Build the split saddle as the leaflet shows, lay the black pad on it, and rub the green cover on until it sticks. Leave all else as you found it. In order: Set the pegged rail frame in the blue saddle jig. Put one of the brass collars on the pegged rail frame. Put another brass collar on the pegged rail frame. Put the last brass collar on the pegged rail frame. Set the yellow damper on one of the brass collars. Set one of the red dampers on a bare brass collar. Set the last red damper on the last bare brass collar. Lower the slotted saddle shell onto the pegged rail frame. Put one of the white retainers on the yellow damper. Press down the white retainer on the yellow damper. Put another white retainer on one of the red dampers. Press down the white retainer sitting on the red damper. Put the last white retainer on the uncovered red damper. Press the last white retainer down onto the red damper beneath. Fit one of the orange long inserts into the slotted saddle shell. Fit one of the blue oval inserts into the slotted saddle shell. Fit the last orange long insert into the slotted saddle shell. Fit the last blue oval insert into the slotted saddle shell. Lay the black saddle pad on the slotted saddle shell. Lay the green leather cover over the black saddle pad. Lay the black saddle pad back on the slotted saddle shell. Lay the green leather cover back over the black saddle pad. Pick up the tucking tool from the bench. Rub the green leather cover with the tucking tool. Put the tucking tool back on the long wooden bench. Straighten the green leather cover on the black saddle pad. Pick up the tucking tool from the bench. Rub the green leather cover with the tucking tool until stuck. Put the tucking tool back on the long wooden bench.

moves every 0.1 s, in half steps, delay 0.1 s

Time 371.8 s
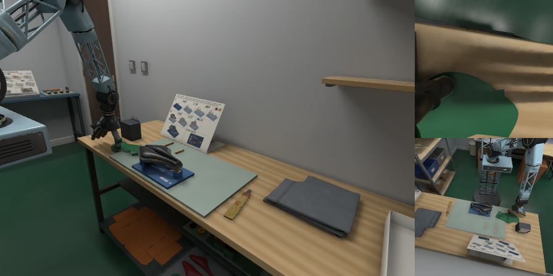C521 R370622525492600505417491555150t500449674i530622659m500622659r470622659e367448473

R476506471501486503500
R477506473501486503500t500501499
R477504476501486503500t500503498
R478504479501490503500t500503497
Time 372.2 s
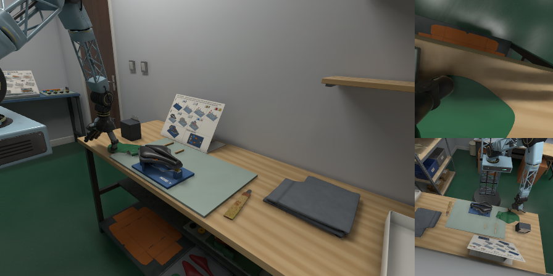C521 R366622519492600505411491545150t500449673i530622659m500622659r470622659e367446472

R482504484501492503500t500503497
R489502488499494502500t500503498
R493500493499496502500
Rt500498502
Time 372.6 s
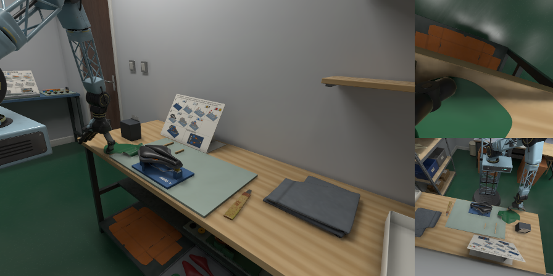C521 R362622516491599504409490540146t500453670i530622659m500622659r470622659e367446472

Rt500495504
hold
Rt500494504
Rt500493503
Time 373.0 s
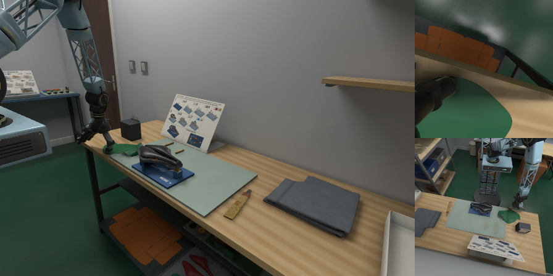C521 R361622516490599504409490539147t500452673i530622659m500622659r470622659e367445471

R501504498t500493502
R501494498t500492500
R502476501t500493497
R496468521t500498497
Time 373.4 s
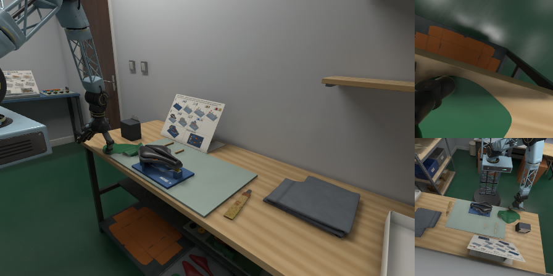C521 R362621516491599504409490539152t500447674i530622659m500622659r470622659e367443470

R487474546t500502499e472496499
R480488565t500503501
R477498570500498500500t500503501
R479500570t500504500
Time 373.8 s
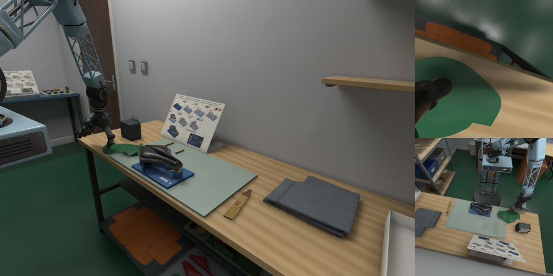C521 R359616526490599504409489539151t500448672i530622659m500622659r470622659e361445471

R479502570
R479504570
R480506568t500501500
R485512554t500498501
